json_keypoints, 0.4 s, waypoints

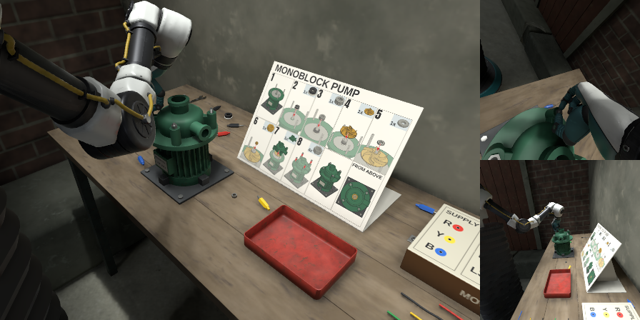R 518 -287 192, -1 -9 -100, 33 94 -9, 2, tips 18 34 107, 18 57 108, 7 44 64, -10 42 57, -22 41 52. Base. Camera -300 -446 592, 82 -7 -57, -10 -100 -1
{"arm": {"points": [519.8, -276.3, 312.0, 514.8, -297.3, 193.4, 522.1, -276.4, 191.5], "thumb": [17.8, 33.6, 106.8], "index": [18.4, 57.4, 107.6], "middle": [6.7, 44.1, 64.1], "ring": [-9.9, 41.6, 56.7], "little": [-21.7, 41.0, 51.6]}, "base": [0.0, 0.0, 0.000]}

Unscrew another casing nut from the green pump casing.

{"arm": {"points": [519.0, -278.8, 311.4, 503.6, -295.5, 192.7, 530.0, -283.4, 191.2], "thumb": [17.7, 28.7, 106.6], "index": [17.4, 62.0, 107.5], "middle": [6.7, 43.6, 65.4], "ring": [-8.7, 41.3, 57.0], "little": [-21.0, 40.3, 52.0]}, "base": [0.2, 0.0, 0.000]}
